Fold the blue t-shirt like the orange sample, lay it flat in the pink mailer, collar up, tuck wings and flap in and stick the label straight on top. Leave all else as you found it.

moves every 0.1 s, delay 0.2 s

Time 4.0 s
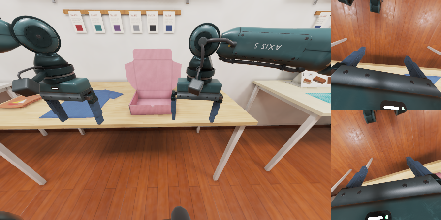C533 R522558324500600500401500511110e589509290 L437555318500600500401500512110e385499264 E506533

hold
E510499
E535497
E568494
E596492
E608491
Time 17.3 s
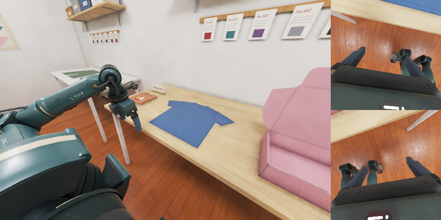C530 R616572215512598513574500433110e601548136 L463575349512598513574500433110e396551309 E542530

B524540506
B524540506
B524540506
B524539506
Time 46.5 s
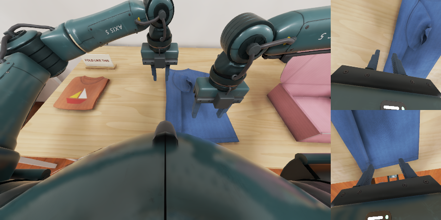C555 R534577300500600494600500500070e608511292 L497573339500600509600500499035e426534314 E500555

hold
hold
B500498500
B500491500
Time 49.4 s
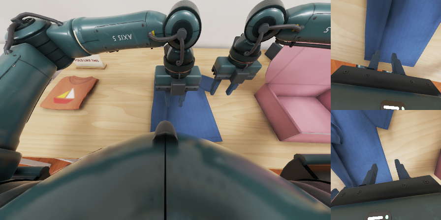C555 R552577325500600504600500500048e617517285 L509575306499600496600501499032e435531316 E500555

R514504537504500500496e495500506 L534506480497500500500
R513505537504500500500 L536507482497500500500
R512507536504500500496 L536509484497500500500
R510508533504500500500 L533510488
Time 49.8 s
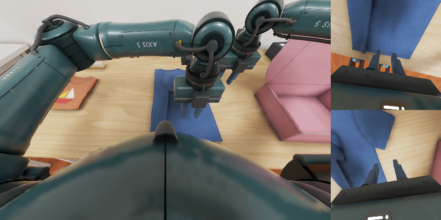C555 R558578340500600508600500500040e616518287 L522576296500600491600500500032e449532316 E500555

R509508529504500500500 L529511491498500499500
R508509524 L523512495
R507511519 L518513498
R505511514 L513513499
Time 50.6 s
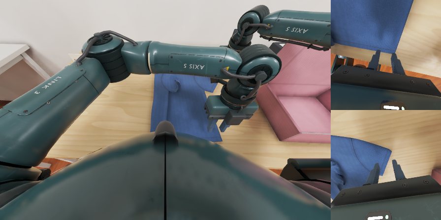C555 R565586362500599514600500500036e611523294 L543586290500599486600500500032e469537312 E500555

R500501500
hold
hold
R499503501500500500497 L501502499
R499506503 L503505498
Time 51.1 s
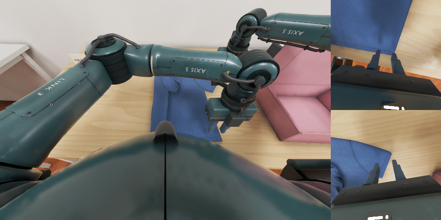C555 R566588363500599514600500500036e610523295 L544588290500599486600500500032e469538312 E500555

R499509504 L504508498
R498510504 L504510498
R498511503 L504511498
R499512502 L503511498
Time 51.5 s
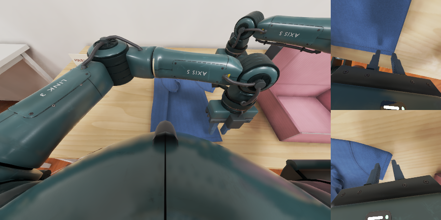C555 R565590364500599514600500500033e609524296 L545590289500599486600500500032e471539311 E500555

R500513501 L502512499
R500512501 L501512500
R500510501 L501510500
R500507500 L500507500
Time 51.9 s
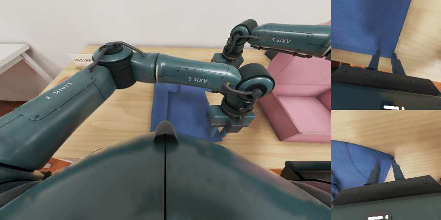C555 R565596365500599514600500500033e608527297 L546595288500599486600500500032e472541311 E500555

R500504500 L500504500500500500497
R500502500500500500497 L500504500500500500496
R500500500500500500496 L500504500500500500509
R500500500500500500490
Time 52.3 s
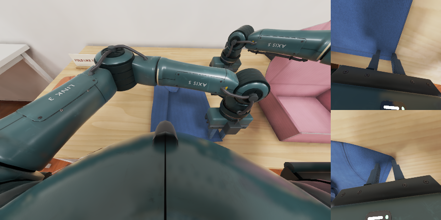C555 R565599365500599514600500500033e608528297 L546597289500599486600500500031e472542311 E500555

R501500500500500500503
hold
hold
hold
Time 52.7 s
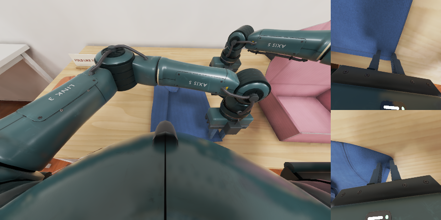C555 R565599365500599514600500500026e608528297 L546597289500599486600500500030e472542311 E500555

R499501501 L499504500
R498502501500500500495 L498503500500500500496
R498502500 L497503500
R498501500500500500490 L497503501500500500495
R498501500e497496502 L497503501
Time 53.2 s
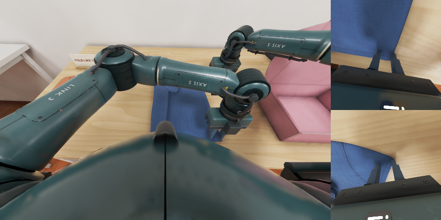C555 R564599365500599514600500500031e608528297 L546597289500599487600500500026e472542311 E500555

R497502500500500500497 L498503500499500500495
R497501500 L497503500
R498501500499500500495 L497503500500500500495
R497502500 L497503500
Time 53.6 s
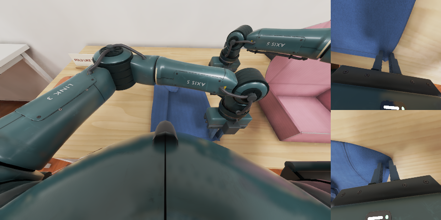C555 R563599365500599515600500500018e607527298 L545597289500599486600500500017e471542311 E500555

R497502500500500500496 L497503500500500500497
R498501500
R498501501500500500497 L497503501500500500497
hold
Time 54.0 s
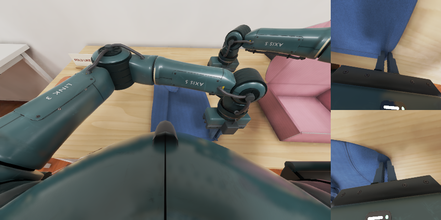C555 R562599365500599514600500500008e607527299 L544597289500599487600500500009e470542311 E500555

R498501500500500500503 L497503500499500501503
R499501500500500500495 L497503500499500501495
hold
hold
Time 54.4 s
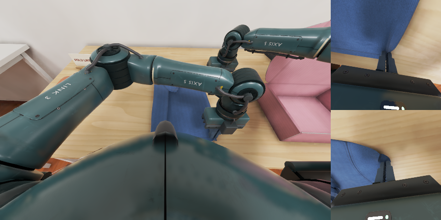C555 R561599365500599514600500500005e606527299 L543597289500599486600500499005e470542312 E500555

hold
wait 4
R499497500 L499501500500500500500
R498493500 L498498500500500499500
R497490500500500499500 L498496500500500498500
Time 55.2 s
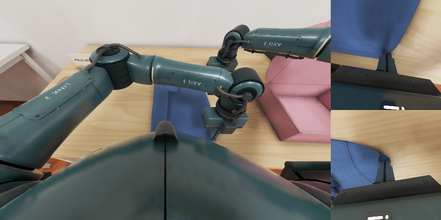C555 R561599365500599514600500500003e606527299 L543597289500599486600500500004e469542312 E500555

R495488500 L498495500500500497500
R494486500501500498500 L498495500500500496500
R492485500501500497500 L497494500500500495500
R490484500500500497500 L496493500500500495500
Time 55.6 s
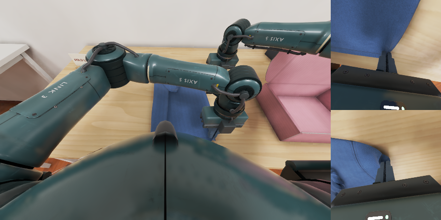C555 R560594365502599514600498500003e605525299 L542595288504599486600496499004e467541312 E500555

R489484500500500497500 L495493501500500494500
R488484500500500497500 L494493501500500494500
R486484500501500497500 L494494500500500494500
R485485500501500497500 L494494499500500494500
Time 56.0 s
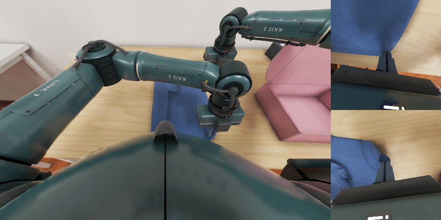C555 R555587365506599515600494500003e602521301 L540592289512598486599488500004e461541314 E500555

R485487500500500497500 L493495500500500494500
R483488500500500497500 L493495500500500494500
R482489500500500497500 L493495500500500494500
R482490500501499497500 L493496500500500494500
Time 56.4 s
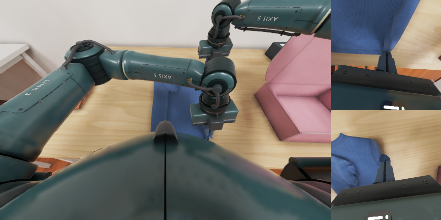C555 R548580365511598516599489500003e597517303 L537590289521597487598479500004e454542315 E500555

R482492500501500497500 L492497500499500495500
R481493500500500497500 L491497500499500494500
R481494500500500498500 L491497500500500494500
R480495500501500498500 L492498500500500494500
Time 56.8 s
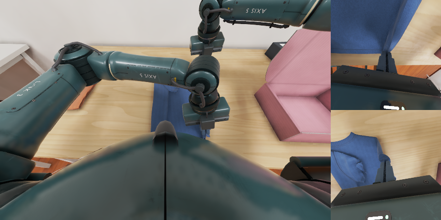C555 R540576365515597517599485500003e590515306 L534588289530594486595470500004e446543316 E500555

R480496500501500497500 L492499500500500494500
R480498501500500497500 L491499500500500494500
R480500500500499497500 L491499500500501494500
R480502500501499497500 L492500500500501494500
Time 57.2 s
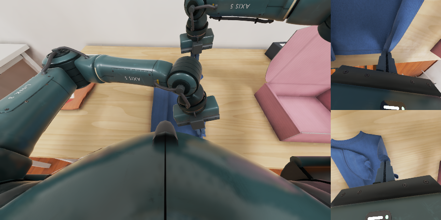C555 R531574365519597517598481499003e582513309 L530587289538591486592461500004e438546316 E500555

R480502500501500497500 L491501500500500494500
R481503500501500497500 L491501500500499494500
R482505500500500497500e478499503 L492502500500500494500
R482506501500500497500 L493502500500500494500
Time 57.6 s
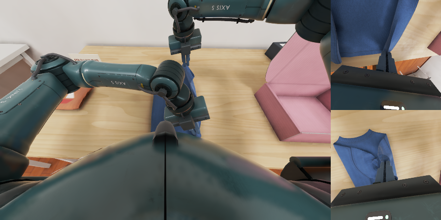C555 R523575365523596518597476500003e572513311 L526587289547587486588453500004e429549314 E500555

R482507501501500497500 L492503500500500494500
R483509500501500497500 L492503500500500494500
R484510500501500497500 L493504500500500494500
R486511500501500497500 L494504500500500495500
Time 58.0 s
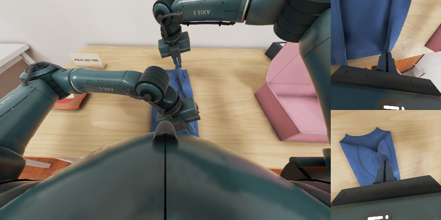C555 R515578365528594519596472500003e563513313 L523588289555583486583445500004e421553311 E500555

R487512500500500497500 L494504500500500495500
R487513500500500497500 L494505500500500494500
R487513500501500497500 L494506500500500494500
R490513501501499498500 L496505499500500494500
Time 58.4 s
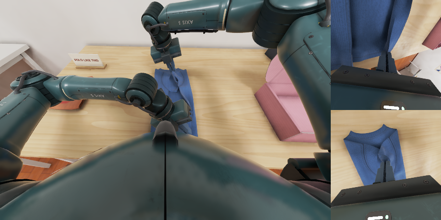C555 R508583365532593519595468500003e554516314 L520589289561578486579438500004e413557307 E500555

R493512501500499498500 L497504500500500495500
R494511500500500498500 L497504500500500496500
R494509500 L498504500500500497500
R497508500501500499500 L499503500500500497500
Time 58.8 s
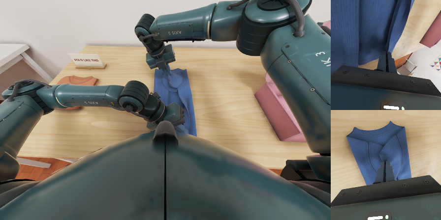C555 R504588365535591520593464500003e548520314 L518591289567572486573432500004e407561303 E500555

R498506500 L499503500
R499503500500500499500
hold
hold
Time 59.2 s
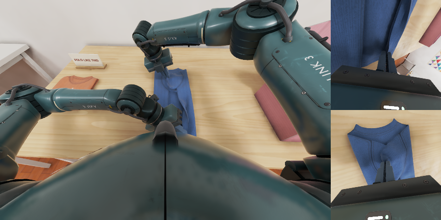C555 R503591365536591521593463500003e545523314 L518593289570570486571429500004e405563301 E500555

R500500500
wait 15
R502500500500500500510 L501500500500500500510
R503500500500500500508 L503500500500500500507
R504499500 L504499500
R504499500500500500507 L503498500500500500503
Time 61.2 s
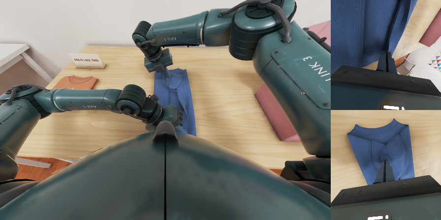C555 R503591365537591521593462500003e545523314 L518593289570570486571429500008e405563301 E500555

R503499500 L502497500
R502499500500500500511 L501497500500500500507
R501498500 L500497500
R500496500 L499495500
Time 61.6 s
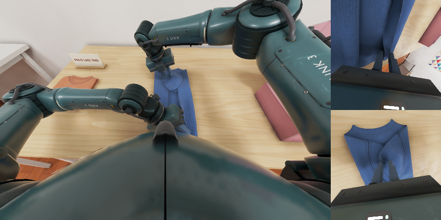C555 R504591365537591521593463500018e546522314 L519592289570570486571430500017e406563302 E500555

R498493499 L496492501
R497490498 L494489502
R496488497 L492487502
R496486497 L491486502500500500503
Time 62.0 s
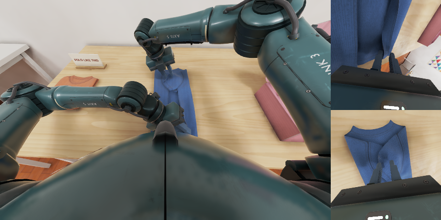C555 R504589365537591521593463499023e546521314 L519590289570570486571430500020e406562302 E500555

R496487498499498503500 L492486501501502502500
R495488499499496506504 L493486501501503506500
R496489499500495509500 L494487501502504509500
R495489499500494510504 L494487500503505511506
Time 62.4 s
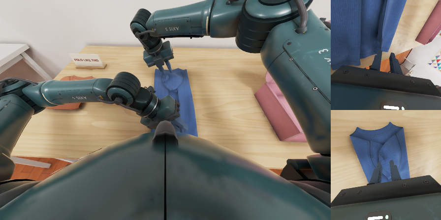C555 R503583364535591521593464501023e547518314 L515584290569571486572430498023e403557302 E500555

R496489499499493511500 L494487501503505511500
R496489499499493511500 L495487501503505511500
R496491500499494510500 L496488500503505510500
R497493500499495508500 L497491501502504508500
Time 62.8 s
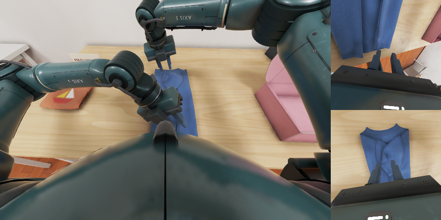C555 R501579363519595523597478510029e555515313 L512578290556581485581442491029e408548307 E500555

R498496500 L498495501501502505500
hold
R500500500500500500500
hold
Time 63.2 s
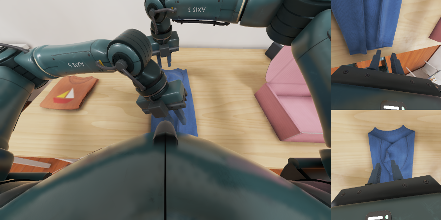C555 R499575363507597522598489517029e561515313 L510574290545588485587453484029e413541310 E500555

hold
R502500500500498500500 L496499503501501500500
R505499501500496501500 L492499506502503501500
R509498502500494502500 L489498509504505501500
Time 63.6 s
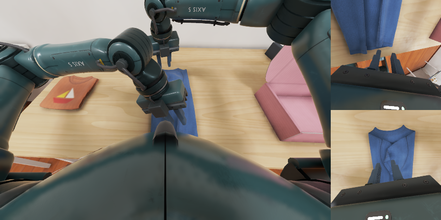C555 R499575363507597522598489517029e561515313 L510574290545588485587453484029e413541310 E500555

R511499503500491502500 L487497513505506502500
R514499504500489502500 L483497517506507503500
R516498504500488502500 L480497521507509503500
R517498505500486503500 L478497525508510503500
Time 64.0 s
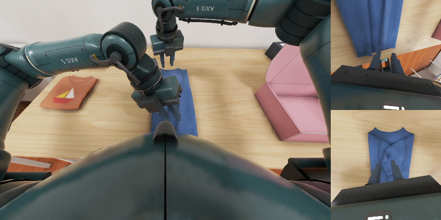C555 R503575364502597523596492526029e566515313 L506573294542590487587456476029e409540309 E500555

R517499506500484503500 L478498528509511504500e486493493
R517499506500484503500 L480498530510511504500e489493494
R516499506500484503500 L482499531510511504500e494495496
R514499507500484503500 L486499533510511504500
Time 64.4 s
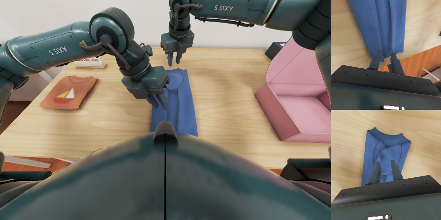C555 R510574366494597522589495546029e576517312 L497572305536593492584464458029e404538305 E500555

R512500507500484503500 L490500534509511504500
R511500507500483503500 L493501535508513502500
R510500508500483503500 L496501536507515501500
R510501509500484502500 L498502538506517500500
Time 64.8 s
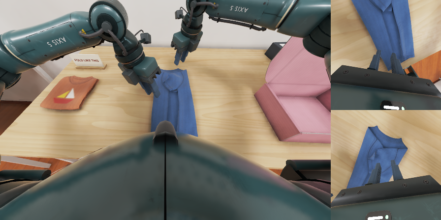C555 R516574369484597520575499566029e584520310 L491572319530595501577476440029e402537304 E500555

R509501509500484502500 L499503540506518500500
R508503509500484502500 L499504543506518499500
R508503510500484502500 L499504544506518499500
R507504510500484502500 L499505544506518499500
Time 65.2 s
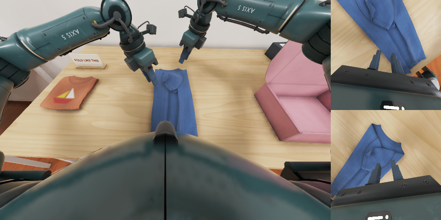C555 R521574373476596514556502583029e586524310 L490573336530595502559483421029e405538306 E500555

R506504510501484502500 L500506543506518499500
R505505509501484502500 L500507541506518499500
R503506508500484502500 L501507539505518499500
R502507509500486502500 L501509537504515499500
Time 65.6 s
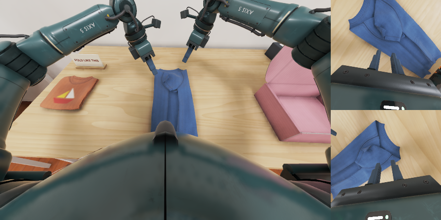C555 R524576377470595508534503594029e584528311 L489575356532595501535489407029e413539310 E500555

R502509508500489501500 L501511534503512499500
R501511507501491501500 L501513529503510500500
R500513506501492501500 L502514524502508500500
R501513505500493501500 L502514520501506499500
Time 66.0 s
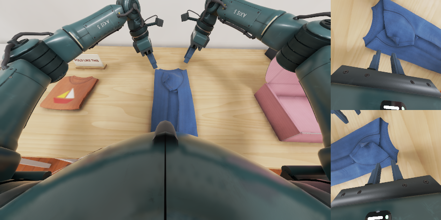C555 R525579381467594501514504599029e578531313 L490579372534594499513494401029e426540314 E500555

R500511504500495500500 L502513517501505499500
R500509503500496500500 L501510512501504500500
R500506502500497500500 L501507508501503500500
R501503501
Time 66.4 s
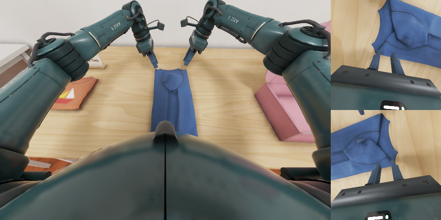C555 R526585383466594498503504600029e574534315 L490585382535594497502496400029e438540316 E500555

L500501502
R500500500
hold
hold
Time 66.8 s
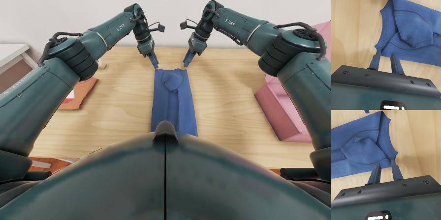C555 R526587384466594497500504600029e572535315 L491587384535594496500496400029e443540316 E500555

R500502500 L501502499
R499506499 L502505499
R499510499 L502509499
R499513499 L502511498
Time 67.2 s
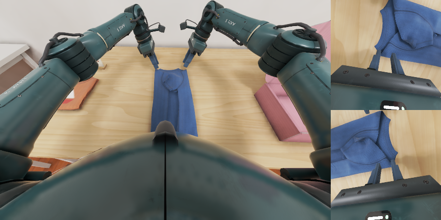C555 R526587384466594497501503600029e572535315 L491587384534594497500497400029e443540316 E500555

R499514499 L502511498
R500513499 L501511499
R500512499 L501512500
R500513500 L500512500
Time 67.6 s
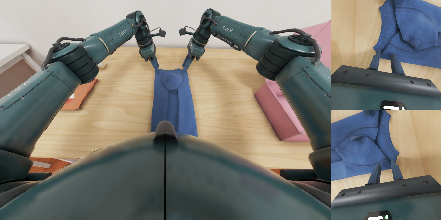C555 R525593383466594497500504600029e572538315 L492592383534594497500497400029e443542316 E500555

R500511501 L500509500
R500508500 L500507500
hold
hold
